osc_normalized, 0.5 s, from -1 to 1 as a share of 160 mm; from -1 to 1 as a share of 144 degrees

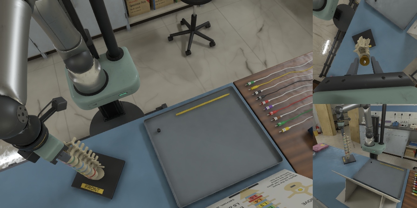R 462 -96 342, 0 0 -100, 81 58 0, 37. Base. Camera 732 114 904, -47 12 -87, 37 92 -7

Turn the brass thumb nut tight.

[0.000, 0.000, 0.000, 0.000, 0.001, -0.439, 1.00, 0.000, 0.000, 0.000]
